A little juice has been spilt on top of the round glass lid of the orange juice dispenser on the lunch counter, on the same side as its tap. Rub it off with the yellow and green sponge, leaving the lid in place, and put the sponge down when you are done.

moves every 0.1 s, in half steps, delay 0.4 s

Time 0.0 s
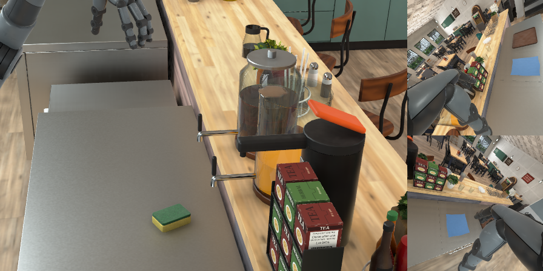C528 R397630507499600500581501441096t517487622i529606624m506607625r482607621e309625484 L456620592500600500420500560096t517513622i529394623m506393625r482393621e384641618

hold
L503514506
L509536517501502498500
L514562531501506498500
L518582541501508498500
L520594544502508497500
R500500500 L521598543504508498500
L522600541504508498500
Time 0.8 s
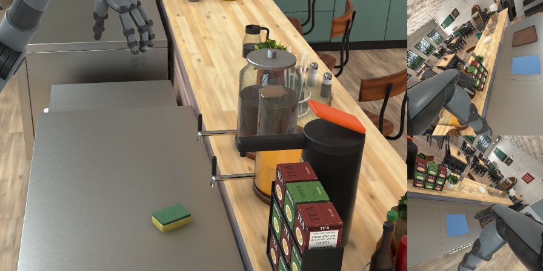C528 R397630507499600500581501441096t517487622i529606624m506607625r482607621e309625484 L457627595501600501421500561096t517513622i529394623m506393625r482393621e386648629

L520598542504510498500
L519598543504510498500
L520600544503508499500e506588529
L522600545503508499500e497582524
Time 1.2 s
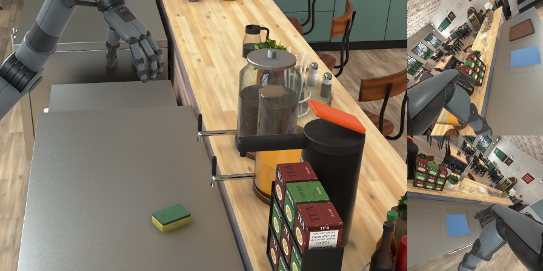C528 R397630508499600500581501441096t517487622i529606624m506607625r482607621e309625484 L461646604503600503424501565096t517513622i529394623m506393625r482393621e389663641

L520598544504508498500e496578519
L520598544504508498500e487576518
L520598544504508498500
L520600544504508498500
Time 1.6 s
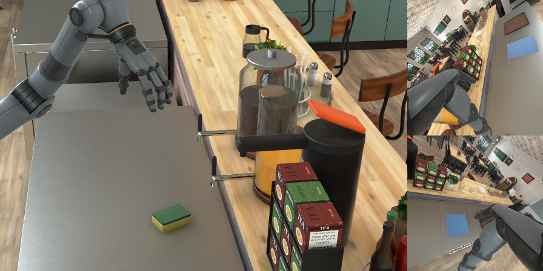C528 R397630507499600500581501441096t517487622i529606624m506607625r482607621e309625484 L466671615506600505429501571096t517513622i529394623m506393625r482393621e392688651

L521598543502510497500
L521598543502510497500
L520600544504508498500
L520598544504508498500
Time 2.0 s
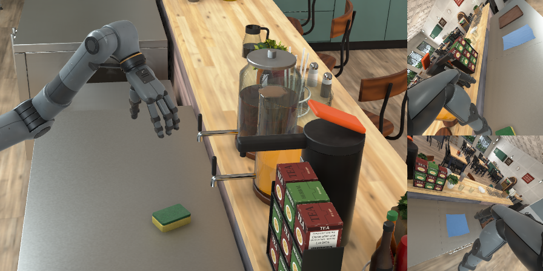C528 R397630507499600500581501441096t517487622i529606624m506607625r482607621e309625484 L470690624508599507433500574096t517513622i529394623m506393625r482393621e390701653

L519598543504508498500e476536505
L521598540504506498500
L520596537502506497500
L521594531502506497500
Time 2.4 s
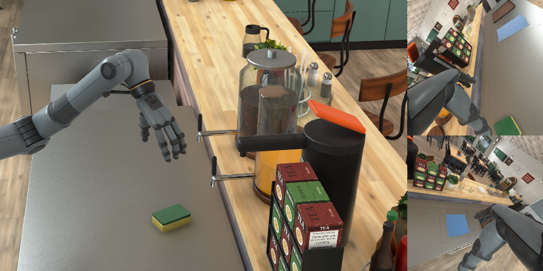C528 R397630507499600500581501441096t517487622i529606624m506607625r482607621e309625484 L475714635511599508439501579096t517513622i529394623m506393625r482393621e385716654

L522594527502504497500
L523590520
L522588518501502498500
L518574513
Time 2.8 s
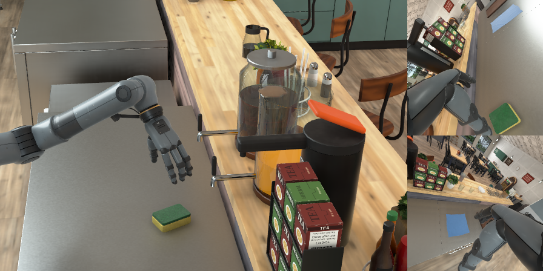C528 R397630507499600500581501441096t517487622i529606624m506607625r482607621e309625484 L479733643513599509443500582096t517513622i529394623m506393625r482393621e382721655

L514556508
L510534503
L503514502
L500504500
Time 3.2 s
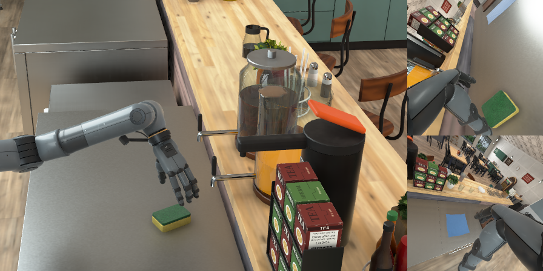C528 R397630507499600500581500441096t517487622i529606624m506607625r482607621e309625484 L484753647514599509445500583096t517513622i529394623m506393625r482393621e382727652

L500500500
hold
hold
L498502499r500501500
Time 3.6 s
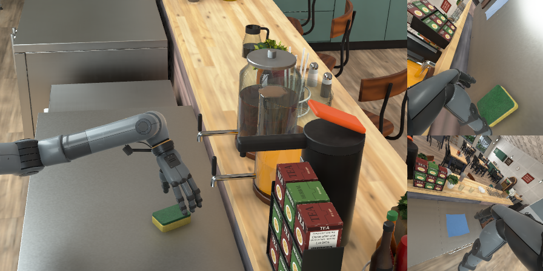C528 R397630507499600500581501441096t517487622i529606624m506607625r482607621e309625484 L486760648514599509445500583096t517513622i529394623m506393625r482393621e383729651

L492516498t500496501i500504501m500505500r500505500
L486534496
L488548500i500505501m500505500r500505500
L495554501t500495501i500505500m500505500r500505500
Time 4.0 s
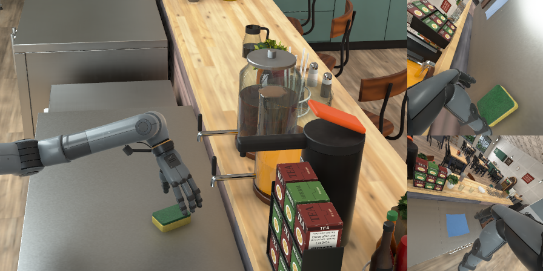C528 R397630507499600500581501441096t517487622i529606624m506607625r482607621e309625484 L486760648515598509445500583096t517513622i529394623m506393625r482393621e383729650

L501550503t500491502i500504501m500501500
L503538502t500497500i500501500m500502500
L502520501t500496501i500502500m500502500
L500506500t500491501i500506501m500504500
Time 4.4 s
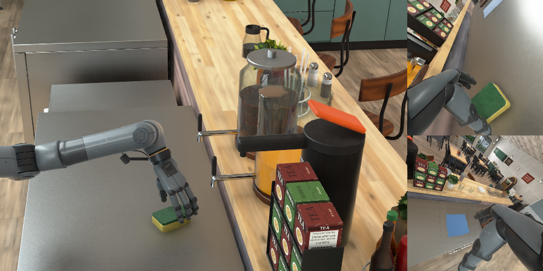C528 R397630507499600500581501441096t517487622i529606624m506607625r482607621e309625484 L483768648515598509444500583093t517508623i528400625m506399625r483399621e381732650

Lt500502500i500499500m500501500
Lt500504499
L500498500i500497499
Lt500501499i500501499m500503500r500503500
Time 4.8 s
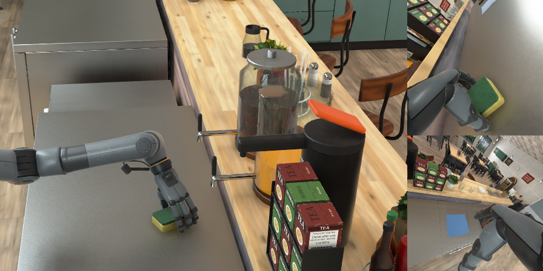C528 R397630507499600500581501441096t517487622i529606624m506607625r482607621e309625484 L484775648515598509445500583083t517502624i528404625m506402625r483402621e380735649

L500500500t500494500i499507500m500509500r501508500
Lt500489500i499512500m500512500r501512500
Lt500489500i499512500m500512500r501512500
Lt500490500i499511500m500512500r501512500
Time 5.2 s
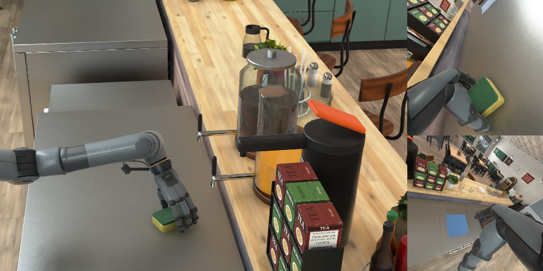C528 R397630507499600500581501441096t517487622i529606624m506607625r482607621e309625484 L484775648515598509445500583084t517504624i528403625m506403625r483402621e380735649

Lt500490500i499511500m500511500r501511500
Lt500490500i500505500m500505500r500505500
Lt500502500i500505500m500505500r500504500
Lt500494499i500504499m500503499r500506500
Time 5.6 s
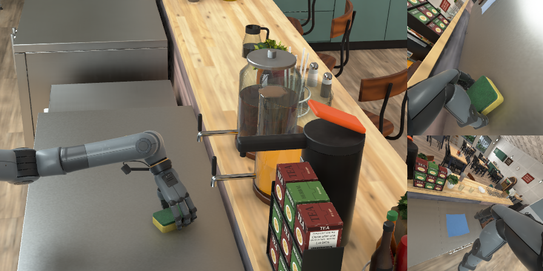C528 R397630507499600500581501441096t517487622i529606624m506607625r482607621e309625484 L484775648515598509445500583061t517493624i527416625m506416625r484416621e380735649

Lt501479497i499512498m500507498
Lt502463493i499518496m500510497
L500498500t502462491i498521495m500513497r500505500
L500494500t502473493i499517496m500512498r501508499
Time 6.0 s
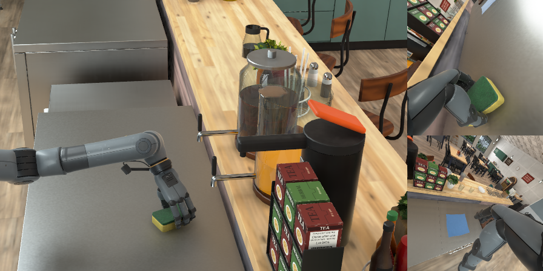C528 R397630507499600500581501441096t517487622i529606624m506607625r482607621e309625484 L484775648515598509445500583054t517493624i526422625m506422625r485423621e380735649

L497478498t501486496i499512498r501510499e497488510
L493458496t500494499i499507500m500507500r501510499
L491440492t500497500i500505500m500505500r501508500
L493428489t500497500i500505500r500502499
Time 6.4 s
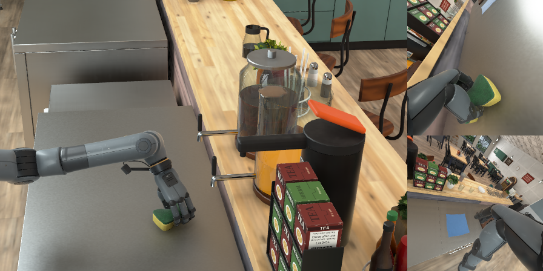C528 R397630507499600500581501441096t517487622i529606624m506607625r482607621e309625484 L484775648515598509444500583022t518470621i525433623m506430623r485427622e381735649

L495436488t500496500i500505500r500503499
L496454491t500496500i500504500m500503500
L499478495r500502499
Lt500494500
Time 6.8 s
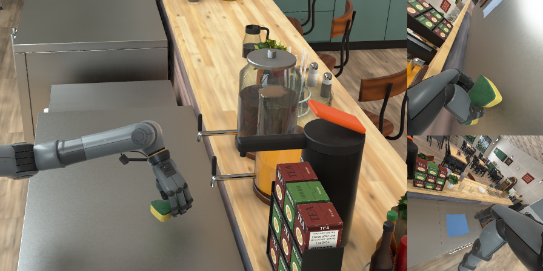C528 R397630507499600500581501441096t517487622i529606624m506607625r482607621e309625484 L482762647515598510444500583028t518478623i525433625m506434624r486434622e379731652

Lt499494499i500504499
Lr500501500
L500498500t500493499
R500492500e500492500 L500490500i500503499e499490502
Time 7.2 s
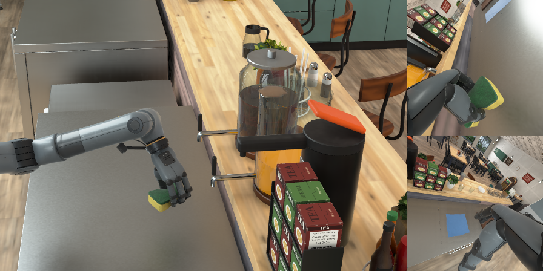C528 R397630507499600500581501441096t517487622i529606624m506607625r482607621e309625484 L482756645515598509444500583033t517482624i525433626m506434625r486433621e380729652

R500476500e500478500 L500476500e499476502
R498462499e500464500 L499462502e500462500
R498450499e502458504 L497450501e502456501
R498448499e503458506 L498448499t500492499e502456501
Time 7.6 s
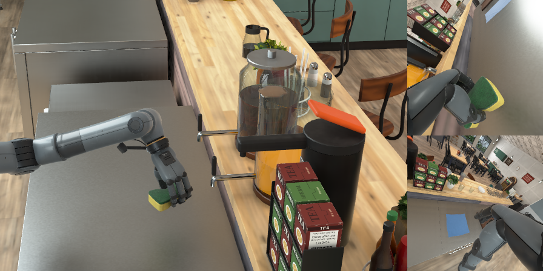C528 R397629507499600500581501441096t517487622i529606624m506607625r482607621e309624484 L482755646515598509445500583035t517485624i525432625m506434625r486432622e380728652

R500452500e502460504 L500452500e502458501
R500460500e500460500 L500460500e500460500
R500462500e498458499 L501462498e500460500
R498460499e498458499 L500460500e500458500
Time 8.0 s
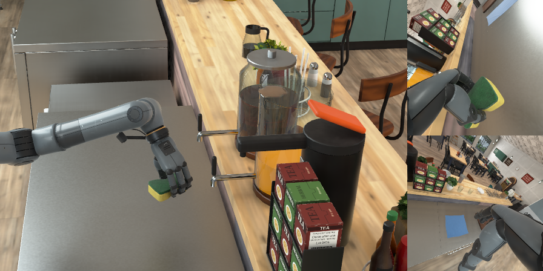C528 R397619507499600500581501441096t517487622i529606624m506607625r482607621e309615485 L482745646515598509445500583036t517485624i525432625m506434625r486432622e380719653

R498458499e500460500 L500458500e500458500
R498464499e499460497 L498464499e500462500
R500476500e495464492 L498476499e498468499
hold
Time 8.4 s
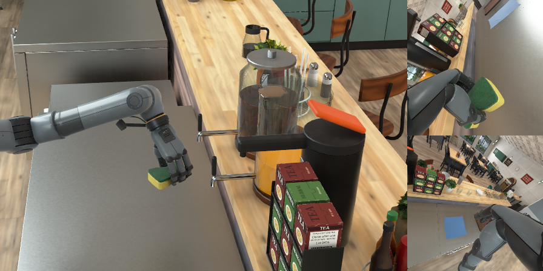C528 R397611507499600500581501441096t517487622i529606624m506607625r482607621e309609485 L482738646515598509445500583036t517486624i525432625m506434625r486432622e380713653

hold
hold
hold
hold
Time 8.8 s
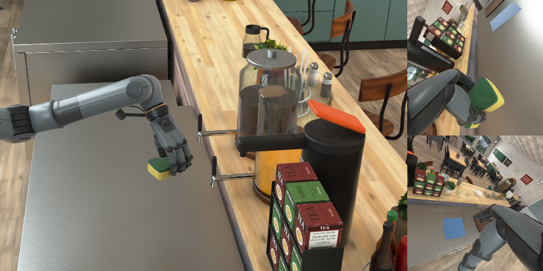C528 R397604507499600500581500441096t517487622i529606624m506607625r482607621e309600484 L482731646515598509445500583036t517486624i525432625m506434625r486432622e380704653

L505482496506500494500
L512462488511500485500
L516444481515500479500
L518434478517498475500
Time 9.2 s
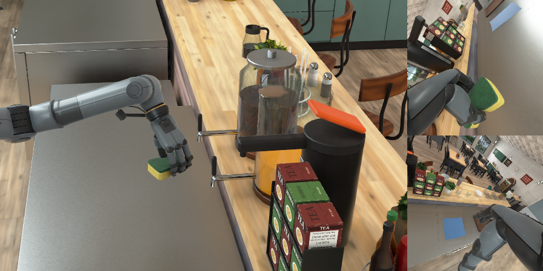C528 R397605507499600500581501441096t517487622i529606624m506607625r482607621e309600484 L482731646515598509445500583036t517486624i525432625m506434625r486432622e380704653

L521428475519498472500
L524426475520500470500
L523424476520500470500
L523424476520500470500
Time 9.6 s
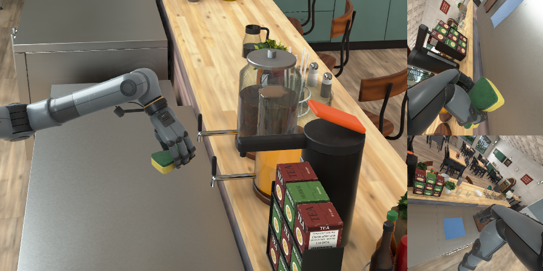C528 R397605507499600500581501441096t517487622i529606624m506607625r482607621e309600484 L485722643526595518444499583036t517486624i525432625m506434625r486432622e379703653

L523426476520500470500
L524426475520500470500
L526426476520500470500
L525428477520498470500
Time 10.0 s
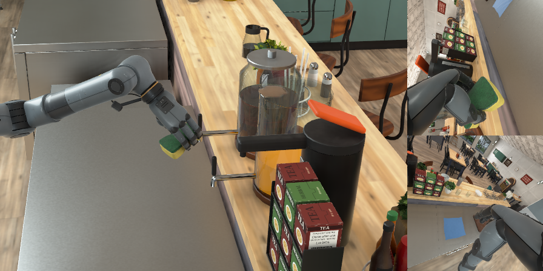C528 R397605507499600500581501441096t517487622i529606624m506607625r482607621e309600484 L492703638548581534444499583036t517486624i525432625m506434625r486432622e379701654

L523426476520498470500
L525428477520500470500
L527428478521500468500
L528430480520500470500
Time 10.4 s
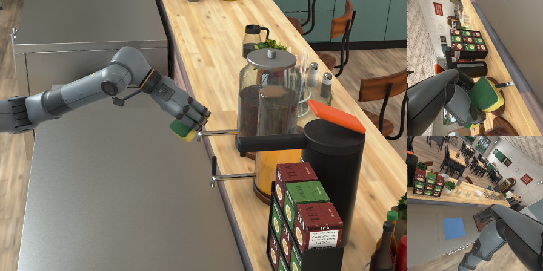C528 R397605507499600500581501441096t517487622i529606624m506607625r482607621e309600484 L498686633564563545443499582036t517486624i525432625m506434625r486432622e382697654

L536432482520500470500
L544436484520498470500
L556442487520498470500
L568448491520500470500
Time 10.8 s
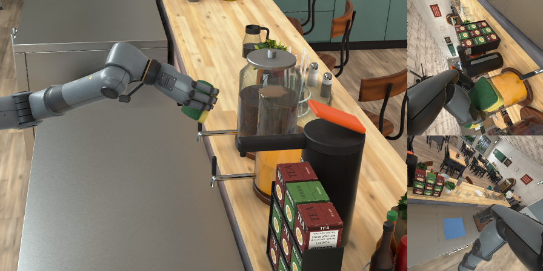C528 R397605507499600500581501441096t517487622i529606624m506607625r482607621e309600484 L504672629574542553442499582036t517486624i525432625m506434625r486432622e385695653

L575458498518500473500
L580472503516500477500
L583482509514500480500
L585492513510500483500
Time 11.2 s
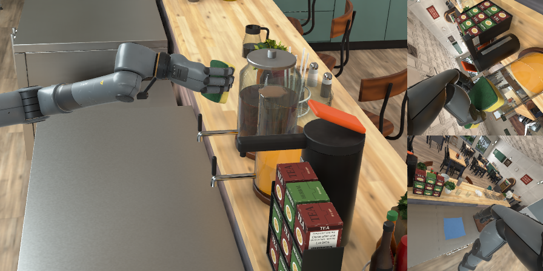C528 R397605507499600500581500441096t517487622i529606624m506607625r482607621e309600484 L515657626580516558441499581036t517486624i525432625m506434625r486432622e391689651

L584498515508502486500
L581502513509502489500
L564502510508500491500
L545502506504500493500
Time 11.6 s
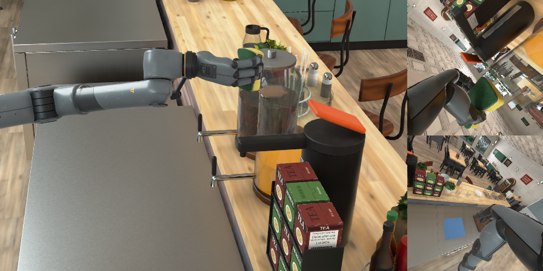C528 R397605507499600500581500441096t517487622i529606624m506607625r482607621e309600484 L535651628580496560440500580036t517486624i525432625m506434625r486432622e404685640

L524502503
L507500500501502498500
hold
L499500502
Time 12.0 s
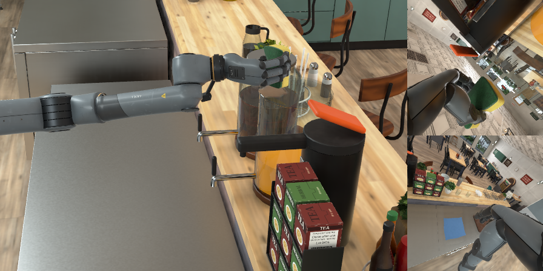C528 R397605507499600500581500441096t517487622i529606624m506607625r482607621e309600484 L549650630580487559440499580036t517486624i525432625m506434625r486432622e412684629

hold
hold
L508512502503500502500
L516522505507500504500
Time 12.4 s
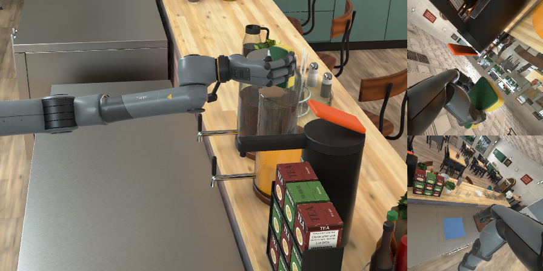C528 R397604507499600500581501441096t517487622i529606624m506607625r482607621e309600484 L551650630580486558441500581036t517486624i525432625m506434625r486432622e415683625

L513526505505500503500
L508526502503500502500
L503524502
L502518501
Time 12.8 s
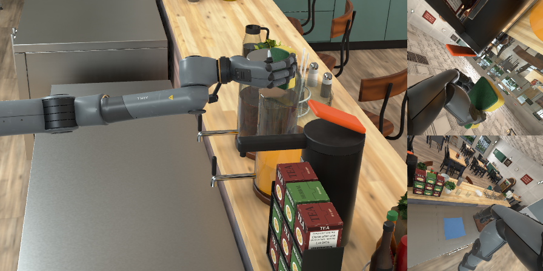C528 R397605507499600500581501441096t517487622i529606624m506607625r482607621e309600484 L552653631580486558441497581036t517486624i525432625m506434625r486432622e415682624

L497512498
L492508493
L487506487
L480506483
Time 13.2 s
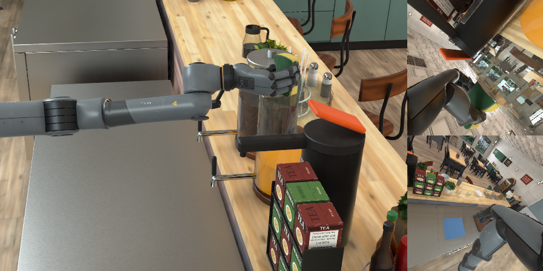C528 R397604507499600500581501441096t517487622i529606624m506607625r482607621e309600484 L554657632580485558441495581036t516486624i525432625m506434625r486432622e416684622

L473506482
L472504481
L473502479
L473502479
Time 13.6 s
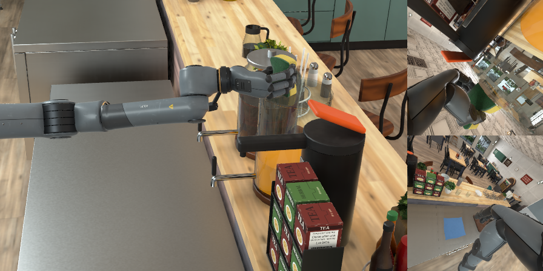C528 R397605507499600500581501441096t517487622i529606624m506607625r482607621e309600484 L551658630580485558441495581036t516486624i525432625m506434625r486432622e414686624

L473504479
L473502479
L473498479
L474490480
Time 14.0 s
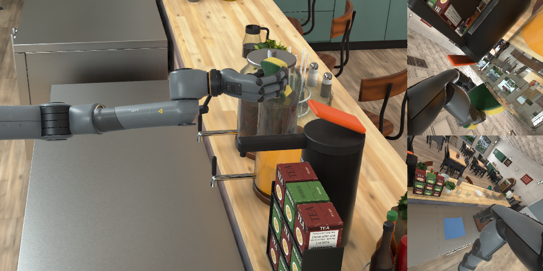C528 R397604507499600500581501441096t517487622i529606624m506607625r482607621e309600484 L545658626580485558441495581036t516486624i525432625m506434625r486432622e411690629

L482474494
L490464513
L504472544
L517490570
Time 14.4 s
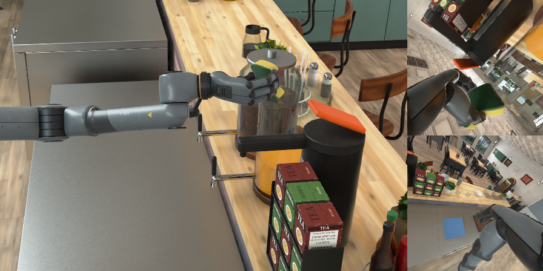C528 R397605507499600500581501441096t517487622i529606624m506607625r482607621e309600484 L539658621580485558441495581037t516486624i525432625m506434625r486432622e408693632

L533502575
L546508564
L545514545
L536518526
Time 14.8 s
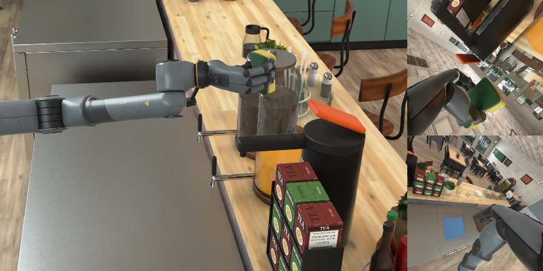C528 R397605507499600500581501441096t517487622i529606624m506607625r482607621e309600484 L539652627580485558441495581037t517486624i525432625m506434625r486432622e406689636

L522522510
L507522504
L497516498
L491510495
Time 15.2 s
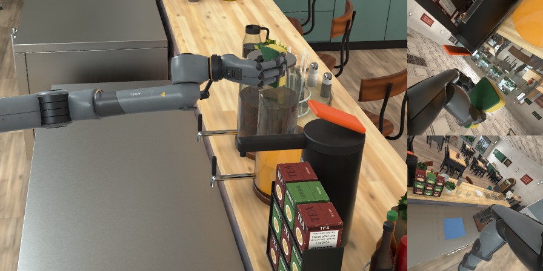C528 R397605508499600500581500441096t517487622i529606624m506607625r482607621e309600484 L548655640580486558441495581037t517486624i525432625m506434625r486432622e409683633

L487506487
L482506483
L478504482
L474504480
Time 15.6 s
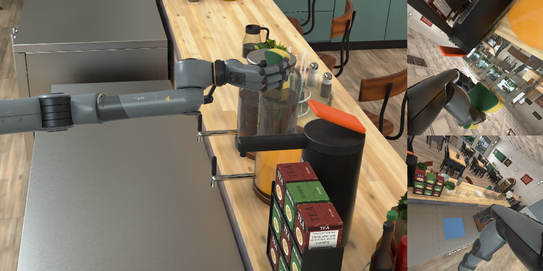C528 R397604507499600500581500441096t517487622i529606624m506607625r482607621e309600484 L549658640580485558441495581037t516486624i525432625m506434625r486432622e411684630

L473504479
L474504480
L474502480
L474502480e488520509
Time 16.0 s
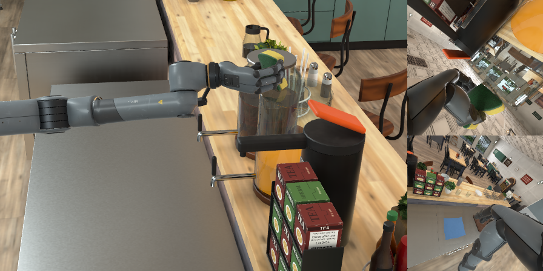C528 R397605507499600500581501441096t517487622i529606624m506607625r482607621e309600484 L544658637580485558441495581037t516486624i525432625m506434625r486432622e408687633

L474502480
L474502480
L474496480
L471488478
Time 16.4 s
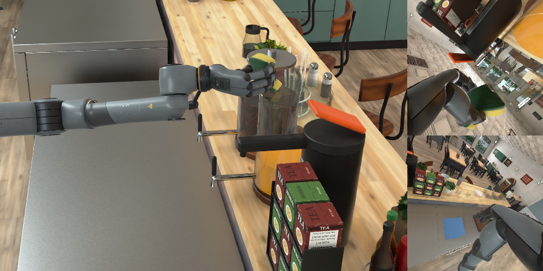C528 R397605507499600500581501441096t517487622i529606624m506607625r482607621e309600484 L539658633580485558441495581037t516486624i525432625m506434625r486432622e405691637

L469474477
L468462476
L470458480
L475466483
